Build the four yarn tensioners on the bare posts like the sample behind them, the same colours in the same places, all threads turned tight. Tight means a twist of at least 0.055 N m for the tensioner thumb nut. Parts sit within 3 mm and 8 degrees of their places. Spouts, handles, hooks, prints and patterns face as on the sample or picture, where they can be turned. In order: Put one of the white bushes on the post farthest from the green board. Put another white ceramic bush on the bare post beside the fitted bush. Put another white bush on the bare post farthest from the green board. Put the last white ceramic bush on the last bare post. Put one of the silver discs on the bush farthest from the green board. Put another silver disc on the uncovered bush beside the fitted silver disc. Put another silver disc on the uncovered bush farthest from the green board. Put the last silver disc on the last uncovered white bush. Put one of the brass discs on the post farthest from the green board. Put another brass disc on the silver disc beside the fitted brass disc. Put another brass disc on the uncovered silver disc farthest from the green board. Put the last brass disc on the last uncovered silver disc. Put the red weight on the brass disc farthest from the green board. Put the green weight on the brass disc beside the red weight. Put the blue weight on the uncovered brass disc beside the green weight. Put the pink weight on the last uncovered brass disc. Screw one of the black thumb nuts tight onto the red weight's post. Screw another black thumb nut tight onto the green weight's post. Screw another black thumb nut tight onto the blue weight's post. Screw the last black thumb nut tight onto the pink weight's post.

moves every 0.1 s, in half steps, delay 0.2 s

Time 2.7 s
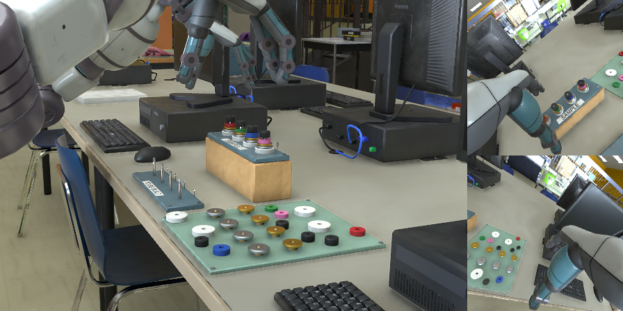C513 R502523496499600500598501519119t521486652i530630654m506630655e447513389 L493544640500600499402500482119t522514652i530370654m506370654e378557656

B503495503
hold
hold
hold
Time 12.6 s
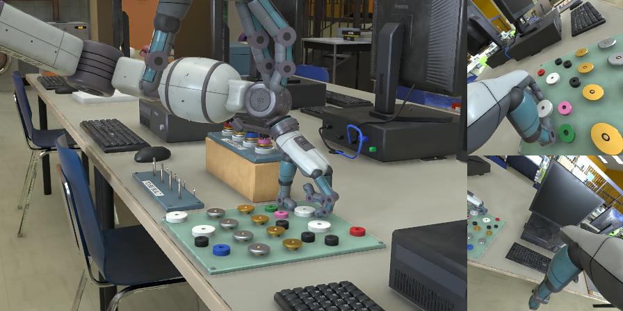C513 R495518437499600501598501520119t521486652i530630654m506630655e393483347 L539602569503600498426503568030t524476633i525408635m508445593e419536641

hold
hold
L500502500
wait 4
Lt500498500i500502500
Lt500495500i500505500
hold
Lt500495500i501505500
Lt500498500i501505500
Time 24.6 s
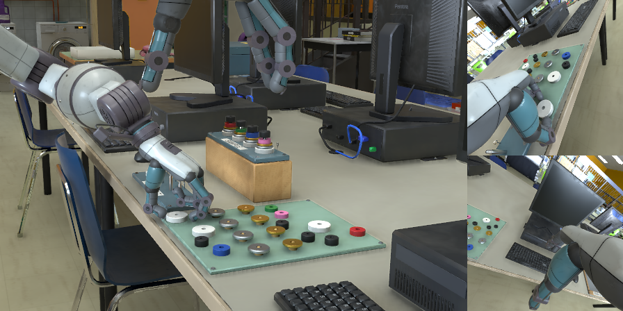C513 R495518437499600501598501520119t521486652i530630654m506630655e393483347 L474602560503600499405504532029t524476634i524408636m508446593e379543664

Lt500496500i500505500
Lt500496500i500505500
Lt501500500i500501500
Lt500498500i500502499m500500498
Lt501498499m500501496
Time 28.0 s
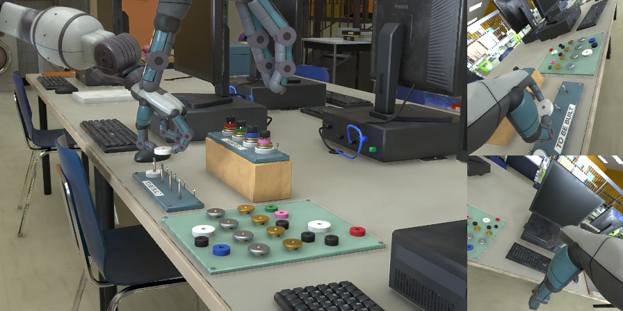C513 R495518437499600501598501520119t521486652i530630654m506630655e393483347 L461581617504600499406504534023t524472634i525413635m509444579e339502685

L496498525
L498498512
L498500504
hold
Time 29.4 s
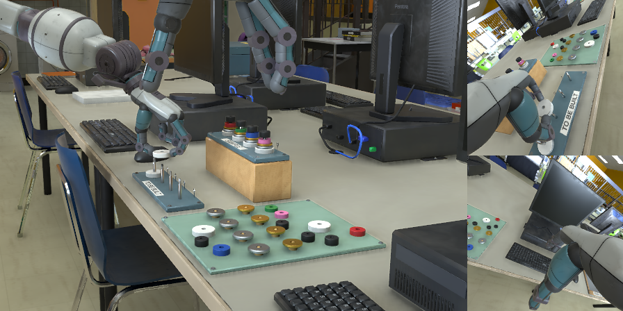C513 R495518437499600501598501520119t521486652i530630654m506630655e393483347 L460586624503600498406503535023t524472634i525413635m509444579e336501685

L500518500
L498520499
L498520499
L500528500
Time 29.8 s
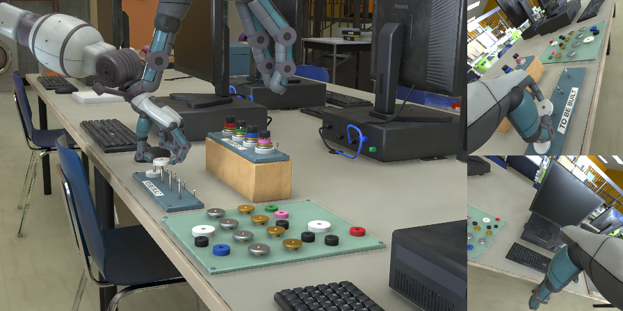C513 R495518437499600501598501520119t521486652i530630654m506630655e393483347 L460590624503600498406503535023t524472634i525413635m509444579e337502685

L500538500
L500542500t499496498e510512499
L500536500501500498500e510508499
L500522500
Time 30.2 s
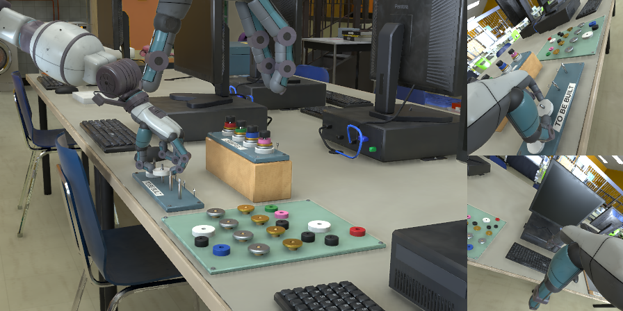C513 R495518437499600501598501520119t521486652i530630654m506630655e393483347 L460598624503600498406503534023t524472633i525413635m509444579e339506685

L500510500
L500502500
hold
hold
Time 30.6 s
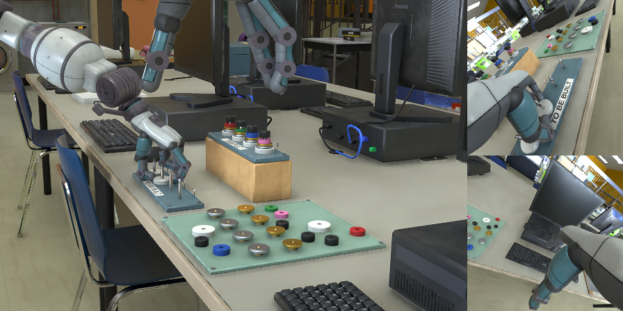C513 R495518437499600501598501520119t521486652i530630654m506630655e393483347 L460601624504600499406504535022t523471633i525413635m509444579e339506684

L500498500t500499500i500502500
Lt501500500i500501500
L500496500t500501500i500499500
L500494500
L500486500t499501499i500499499
L500476500t500502500
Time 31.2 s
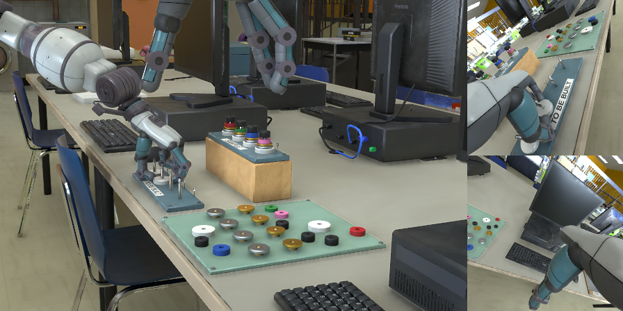C513 R495518437499600501598501520119t521486652i530630654m506630655e393483347 L460601624504600499406504535024t524472633i525411636m509444579e339506685

L500458500t499506502i499495501m500500501
L502444496t500504502m500501506
L507428483i499497501m500502509
L513424464t501500500m500502509
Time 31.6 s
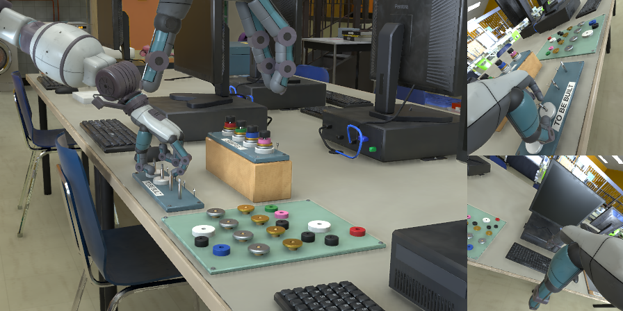C513 R495518437499600501598501520119t521486652i530630654m506630655e393483347 L460596624504600499406504535027t523474633i525410635m509444579e338504685

L522450435499498502500m500500507
L530480412500496500500m500500505
L534500400500492500500e577558485
L535504398500490500500e584562480
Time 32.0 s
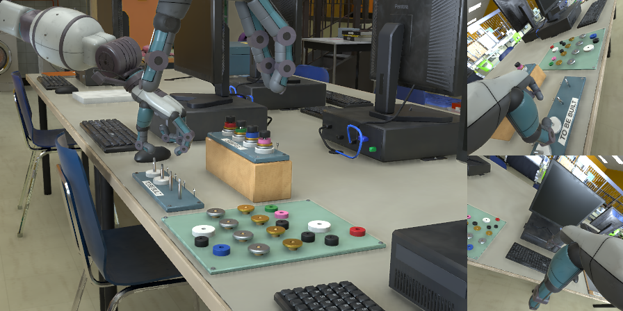C513 R495518437499600501598501520119t521486652i530630654m506630655e393483347 L462582617504600499406504534030t524477635i524407637m509446590e340503685

L535504398500490500500e588566473
L533506397500490500500e589570466
L533506397501490498500e591570458
L533508397501490498500e593568451
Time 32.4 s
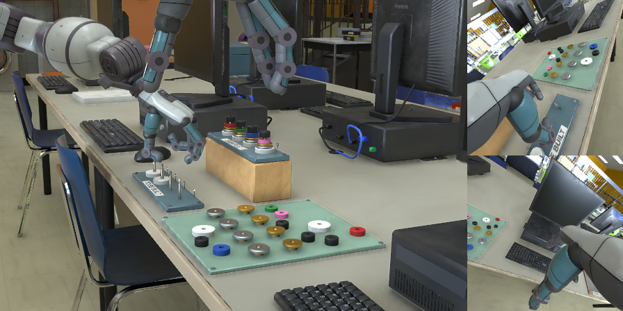C513 R495518437499600500598501520119t521486652i530630654m506630655e393484347 L470583593503600499404503527030t524477634i524407637m509446593e362520679

L533506397500490500500
L535504398500490500500
L535506398501490498500
L533506397501490498500e590554426
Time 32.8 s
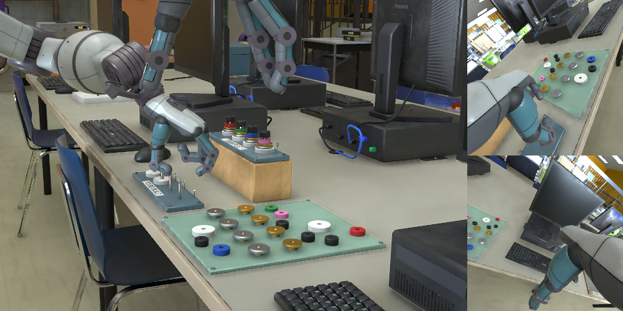C513 R495518437499600500598501520119t521486652i530630654m506630655e393483347 L477584574503600499402503521030t524477634i524407637m509446593e377531671

L532512399501490498500e586550422
L531520405501490498500e577548421
L524532422500490500500e554546429
L518538446500490500500e532538445
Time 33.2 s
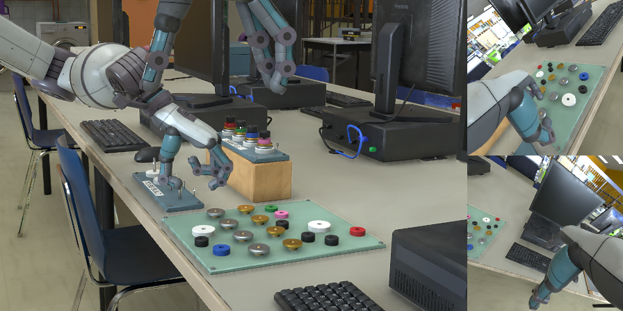C513 R495518437499600500598501520119t521486652i530630654m506630655e393483347 L484585553503600500401503513030t524477634i524407637m509446593e395543656

L509536471501492498500e512528466
L502530488501494498500e502520483
L500518496
L500512500500498500500
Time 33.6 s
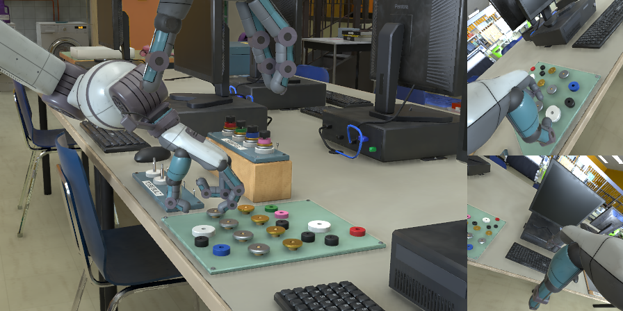C513 R495518437499600501598501520119t521486652i530630654m506630655e393483347 L488593540503600500400503506030t524477634i524407637m509446593e404551644

hold
hold
hold
L500512500
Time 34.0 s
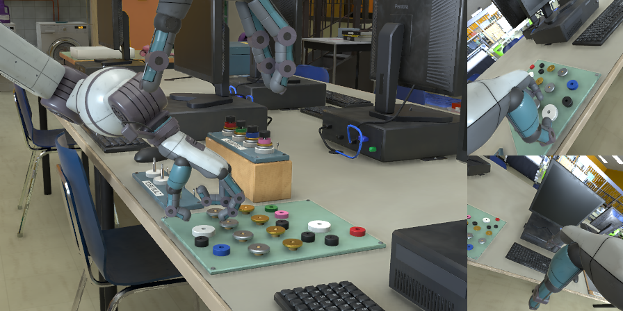C513 R495518437499600501598501520119t521486652i530630654m506630655e393483347 L488595540503600500400503504030t524477634i524407637m509446593e403553643

L502526501
L502534501
L502532501
L500524500
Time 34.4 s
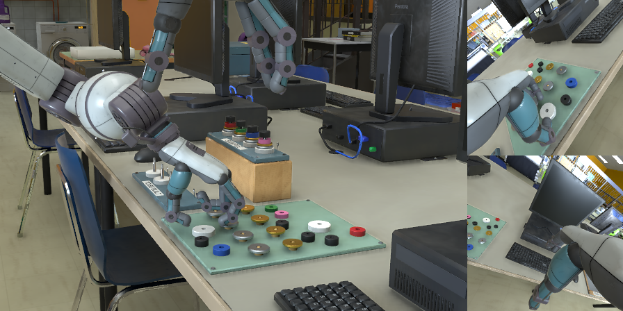C513 R495518437499600501598501520119t521486652i530630654m506630655e393483347 L488599540503600500400503504030t524477634i524407637m509446593e403554642

L498514499
hold
hold
Lt500501501
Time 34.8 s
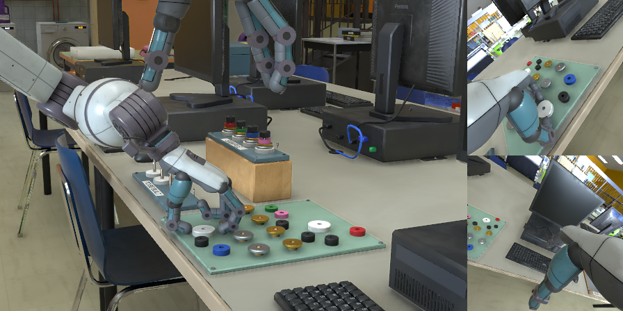C513 R495518437499600501598501520119t521486652i530630654m506630655e393483347 L488602540504600500400504504030t524476634i524407636m509446593e401556642

L500508500500500500500
Lt500499500i500502499
Lt501496499i501505499
hold
Li501504500
Lt500495500i500505500
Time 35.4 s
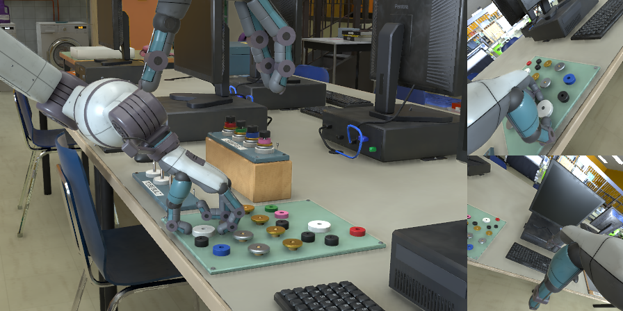C513 R495518437499600501598501520119t521486652i530630654m506630655e393483347 L488602540503600500400503504026t524474633i525410635m509446593e401556642

hold
Lt500500501i500501500
Lt500499500i500502499m500500499
L499504502t501498500i501503499m500501496
L499502502
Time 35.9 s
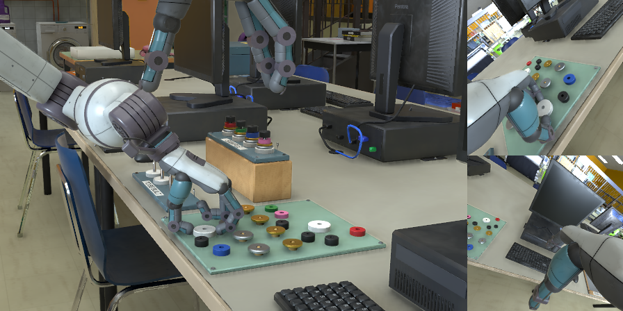C513 R495518437499600501598501520119t521486652i530630654m506630655e393483347 L488602540504600500400504504023t524472633i525412635m509446593e401556642

L500500500t500497500i500504499m500500496
L500496500m500500496
L500490500
L502482501m500500496
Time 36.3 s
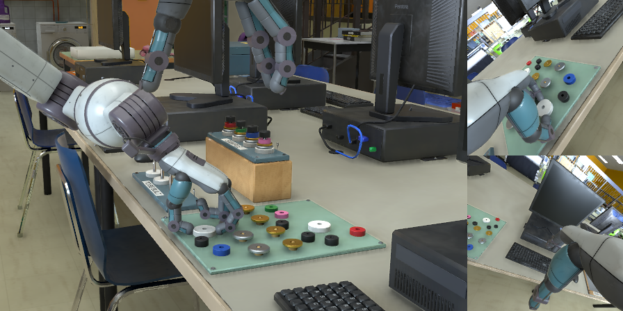C513 R495518437499600501598501520119t521486652i530630654m506630655e393483347 L488602540503600500400503504022t524472633i525413635m509447587e401556642

L500478500e509488505
L500486500m500500496
hold
L500500500m500499497
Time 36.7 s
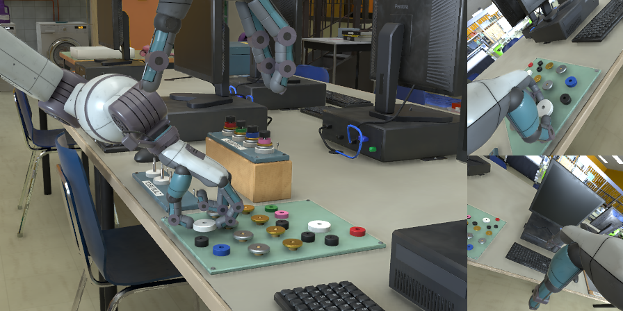C513 R495518437499600501598501520119t521486652i530630654m506630655e393484347 L488599540504600500400504504022t524472633i525413635m509447583e402554643

hold
L500496500
L500486500
L500472500
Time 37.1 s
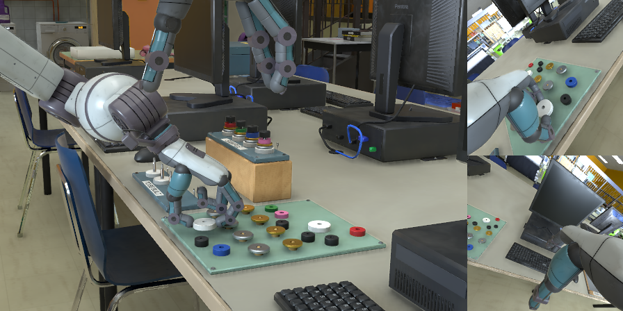C513 R495518437499600501598501520119t521486652i530630654m506630655e393484347 L488599540504600500400503504022t524472634i525413635m509446580e402554643

L498454508500502500500
L493442521500506500500e499466527
L485444553500510500500e477452556
L474454581499512502500e447446576
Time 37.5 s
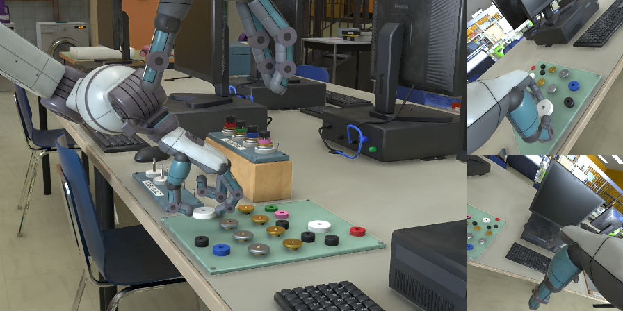C513 R495518437499600501598501520119t521486652i530630654m506630655e393484347 L488592541504600500400504505022t524472634i525413635m509446580e403552644

L468472601499512502500e424446586
L467482607500512500500e413442585
L464492608500512500500e407440579
L467492607499510502500e406436572
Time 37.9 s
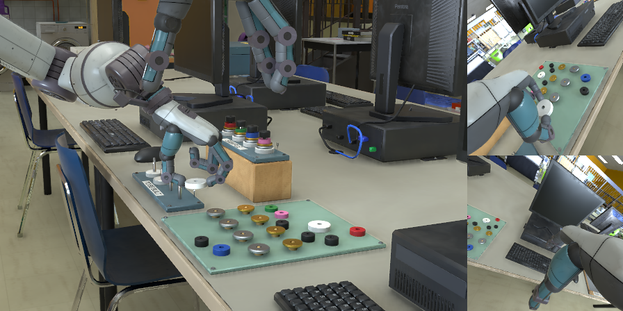C513 R495518437499600501598501520119t521486652i530630654m506630655e393483347 L481583561504600500401504515022t524472634i525413635m509446580e389539662

L467492607499510502500e403434565
L467492607499512502500e402430558
L467492607499512502500e404428550
L468492605499512502500e409428542
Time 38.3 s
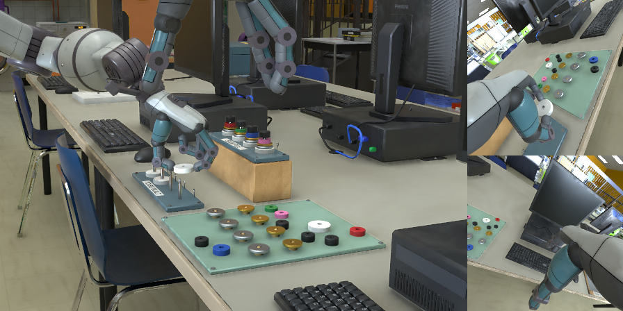C513 R495518437499600501598501520119t521486652i530630654m506630655e393483347 L474582583504600500403504523022t524472634i525413635m509446580e369525676

L471494591500512500500e422436530
L477494572500510500500
L484496550500508500500
L490498535499508502500
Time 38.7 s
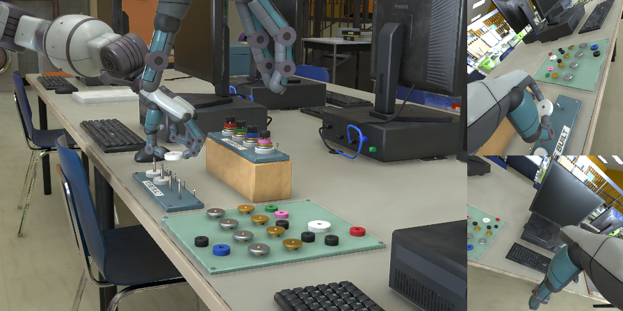C513 R495518437499600501598501520119t521486652i530630654m506630655e393483347 L468580602504600499405504531022t524472634i525413635m509446580e352512683

L494500519
L497500510
Lt501496499m500499499
hold
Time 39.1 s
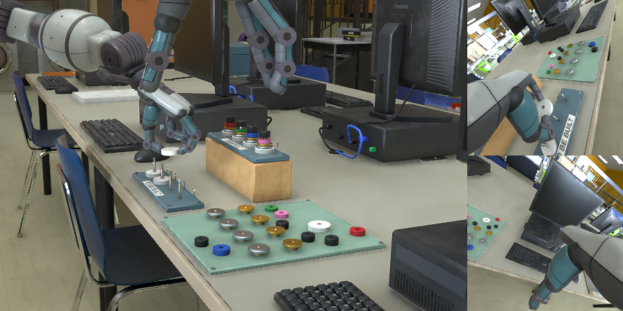C513 R495518437499600501598501520119t521486652i530630654m506630655e393484347 L467580607503600499406504535022t524472634i525413635m509446580e348508684

hold
L500512500
L499524502
L499534502
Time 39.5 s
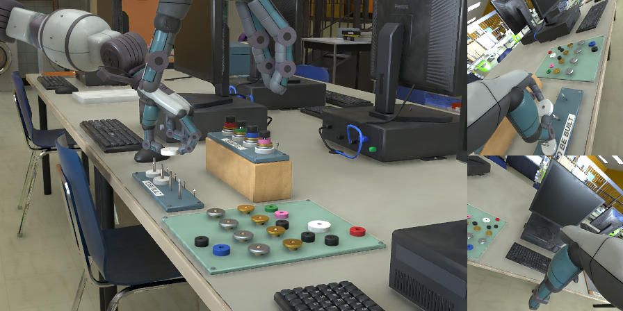C513 R495518437499600501598501520119t521486652i530630654m506630655e393484347 L467580608503600499406504534023t524472633i525413635m509445579e348508684

L499534502
L499528502
L497522501
L500520500
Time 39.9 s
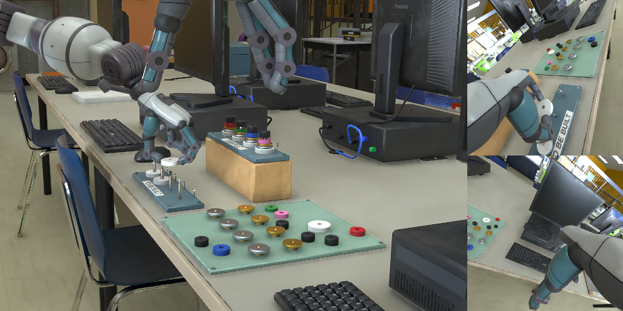C513 R495518437499600501598501520119t521486652i530630654m506630655e393484347 L466587608503600499406503534023t524472633i525413635m509445579e348511683

L500520500
L500520500
L500522500
L501532498
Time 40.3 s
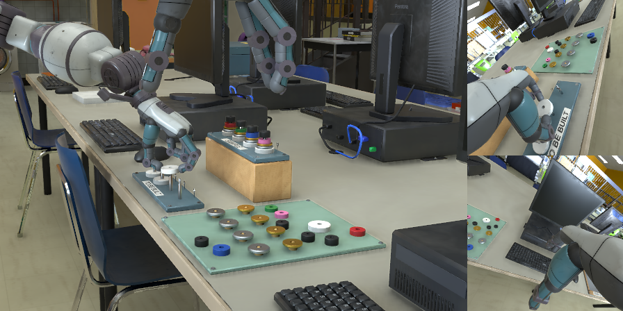C513 R495518437499600501598501520119t521486652i530630654m506630655e393484347 L466592608503600499406503534023t524472633i525413635m509445579e348513683

L500540500
L500540500
L500532500
L498518499
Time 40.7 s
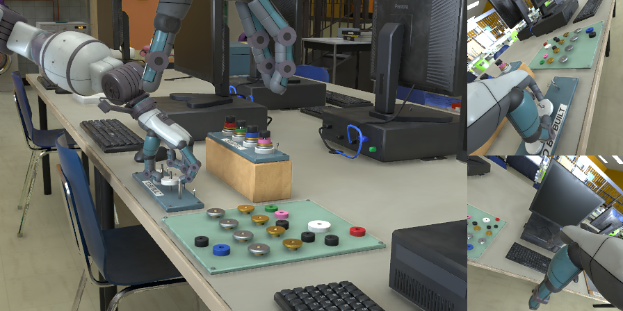C513 R495518437499600501598501520119t521486652i530630654m506630655e393484347 L466598608503600499406503534023t524472633i525413635m509445579e349515682

L500504500501502498500
hold
L500500500500500500500
Lt500497499i501503500
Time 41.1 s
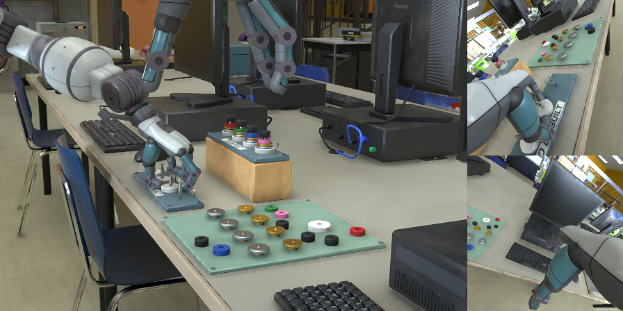C513 R495518437499600501598501520119t521486652i530630654m506630655e393484347 L466601608504600499406504535023t525472633i525413635m509445579e349517682

Lt500499500i500501500
L500498500t500501500i500500499
L500496500i500499499
L500494500t500501500
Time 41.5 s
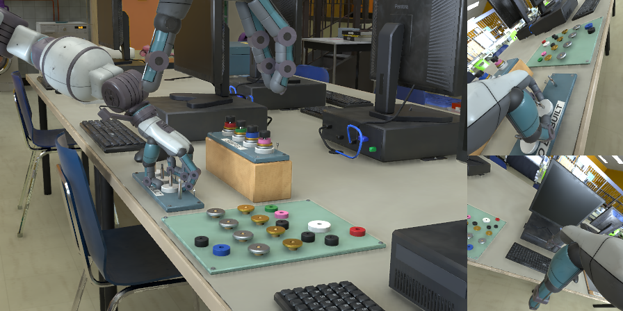C513 R495518437499600501598501520119t521486652i530630654m506630655e393484347 L466601608503600499406504535023t524472634i525412635m509445579e349517682

L500486500t500501500i500499500
L500474500t500504500i499497500
L500454500t500505501i499496501m500500501e497478505
L504438497t500503501m500501507e501470507
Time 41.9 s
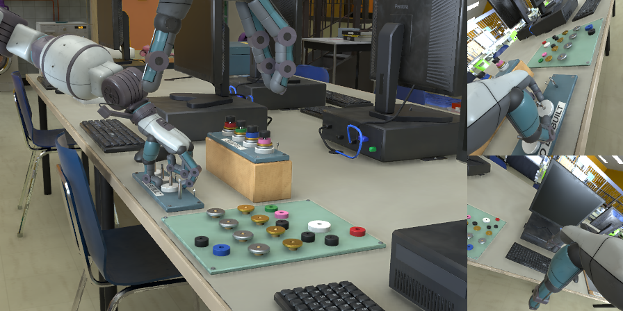C513 R495518437499600501598501520119t521486652i530630654m506630655e393484347 L466599608503600499406504535025t524473634i525411635m509445579e349516682

L519426485m500500507
L541428467i500499501m500500507
L565454447499504502500m500500507
L584484434500506500500m500501506
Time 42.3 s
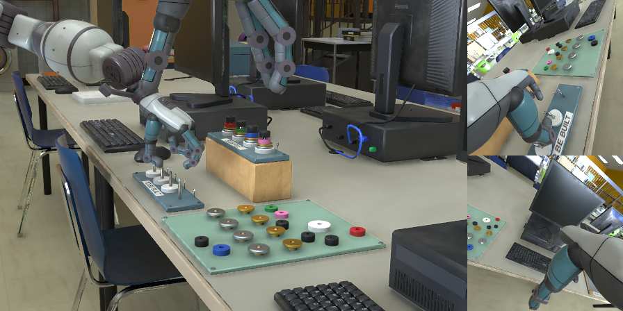C513 R495518437499600501598501520119t521486652i530630654m506630655e393483347 L470584605504600499406504535031t524477635i524407636m509445586e352512683

L592504427500510500500
L592506427500512500500e608546456
L591504429501512498500m500500501e605536453
L589506428501512498500e603532449
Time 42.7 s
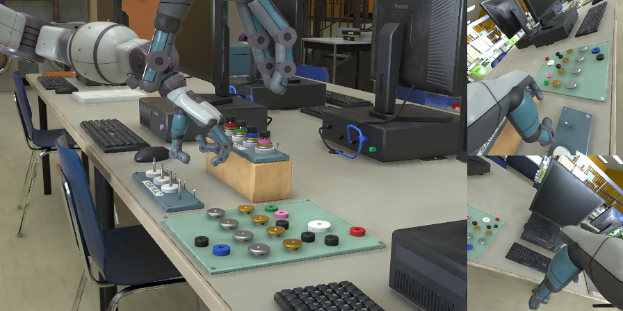C513 R495518437499600500598501520119t521486652i530630654m506630655e393484347 L486583592503600498408503540031t524477635i524407636m509446592e368521677

L589506428501512498500
L591506429500512500500
L591504429500512500500
L591506429501512498500
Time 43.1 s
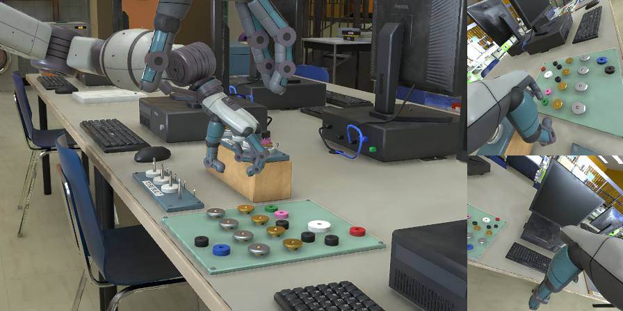C513 R495518437499600500598501520119t521486652i530630654m506630655e393484347 L507584575502600498413503549031t524477635i524407636m509446593e396529663

L591504429499512497500e588508430
L589506428499512497500e586504426
L591510429499512497500e583504420
L586520431501512498500
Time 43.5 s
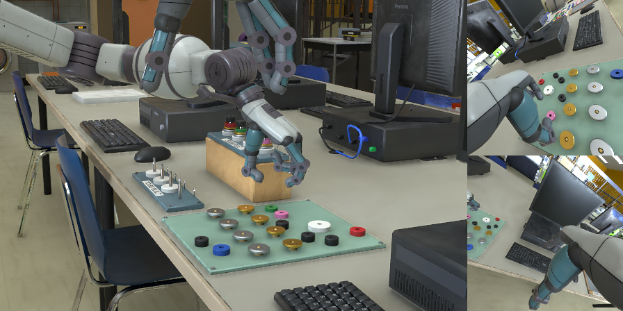C513 R495518437499600500598501520119t521486652i530630654m506630655e393484347 L524585562502600498417503556031t524477635i524407636m509446593e410531652

L571528445501512498500
L551538462499512497500
L529538480499510497500
L513532493499508497500
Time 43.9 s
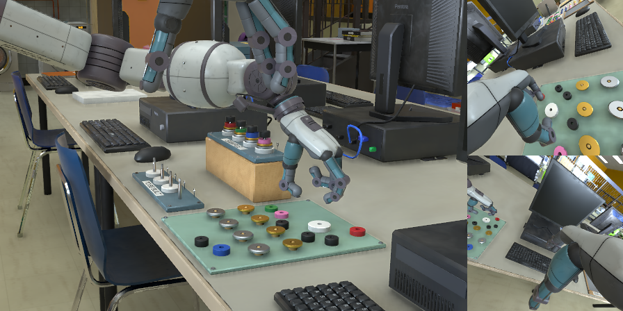C513 R495518437499600501598501520119t521486652i530630654m506630655e393484347 L540589548501600498423502563031t524477635i524407636m509446593e427532635

L503522499
L500512500501502498500
hold
L500500500
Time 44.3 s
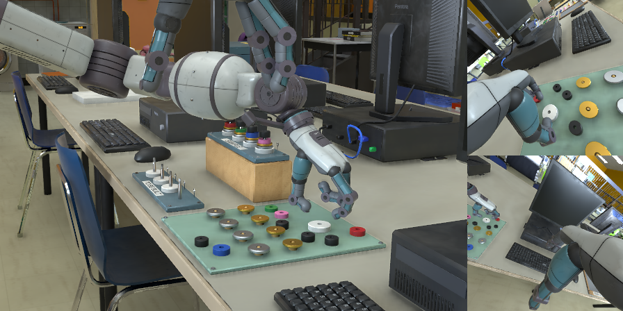C513 R495518437499600501598501520119t521486652i530630654m506630655e393484347 L543595547502600497426503567031t524477635i524407636m509446593e429535629

hold
hold
L499514502
L499526502
L500534500
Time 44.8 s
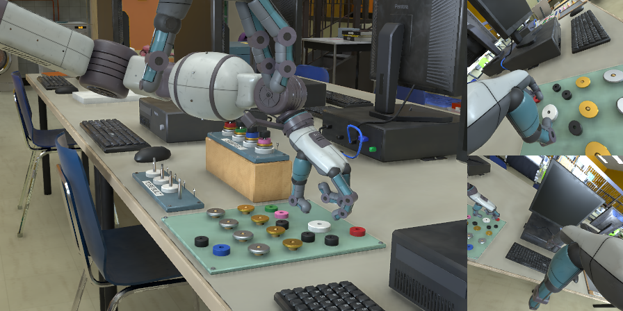C513 R495518437499600501598501520119t521486652i530630654m506630655e393483347 L543595547503600498426503567031t524477635i524407636m509446593e429536629

L502530501
L500524500
L500512500
L500506500
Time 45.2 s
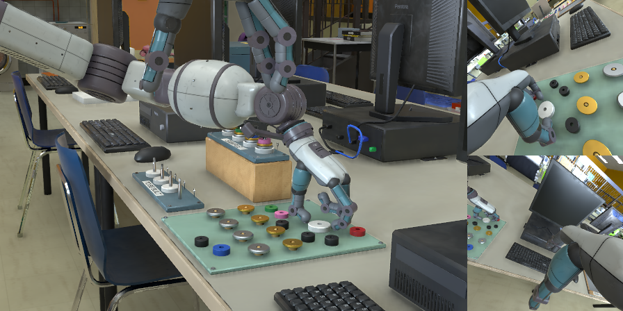C513 R495518437499600501598501520119t521486652i530630654m506630655e393484347 L543601547503600498426503567031t524477635i524407636m509446593e428538628

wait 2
Lt500497499i501504499
Lt500495499i501505499
hold
Li500504500
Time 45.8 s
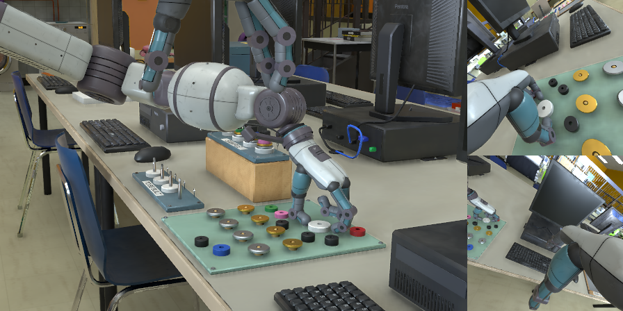C513 R495518437499600501598501520119t521486652i530630654m506630655e393484347 L543602547503600498426503567028t524476634i525408636m509446593e428539627

L499504502t500496500i500505500
Lt500501500i500501500
Lt500499499i500502499m500500498
Lt500498499i500503499m500501496
hold
